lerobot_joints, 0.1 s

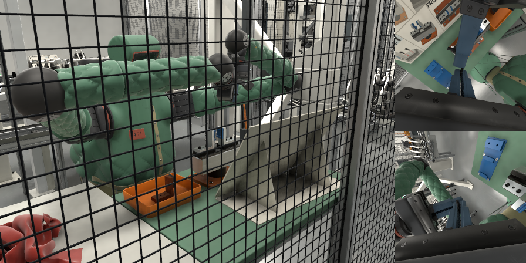R joints 114 30 -90 119 -28 44 44, 478 170 1103, -41 73 -54, 26 -48 -84, 4. L joints 105 60 -61 137 121 -97 -157, 452 199 1086, 12 -23 -97, -87 -49 1, 4. Torso joints 450. Camera 1281 -689 1310, -73 63 -28, 66 75 -2
{"right_j1.pos": 114.3, "right_j2.pos": 30.2, "right_j3.pos": -89.7, "right_j4.pos": 119.2, "right_j5.pos": -28.5, "right_j6.pos": 44.0, "right_j7.pos": 43.7, "right_grip.pos": 4, "left_j1.pos": 104.6, "left_j2.pos": 60.5, "left_j3.pos": -61.3, "left_j4.pos": 136.8, "left_j5.pos": 120.9, "left_j6.pos": -97.4, "left_j7.pos": -157.1, "left_grip.pos": 4, "t1.pos": 450.0}

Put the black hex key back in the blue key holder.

{"right_j1.pos": 114.4, "right_j2.pos": 30.2, "right_j3.pos": -89.8, "right_j4.pos": 119.1, "right_j5.pos": -28.4, "right_j6.pos": 44.2, "right_j7.pos": 43.8, "right_grip.pos": 24, "left_j1.pos": 104.6, "left_j2.pos": 60.6, "left_j3.pos": -61.2, "left_j4.pos": 136.8, "left_j5.pos": 120.9, "left_j6.pos": -97.3, "left_j7.pos": -157.2, "left_grip.pos": 0, "t1.pos": 450.0}
